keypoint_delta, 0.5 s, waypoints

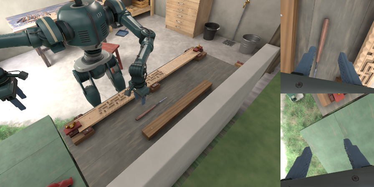R -553 481 435, 0 100 2, 44 2 -90, 63. L -39 635 553, 0 100 2, -66 -1 75, 45. Base. Camera 1576, -4 73 69, 100 6 0

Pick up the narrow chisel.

R500499500500500500500500500 L496504487500500498500500498 B500500500
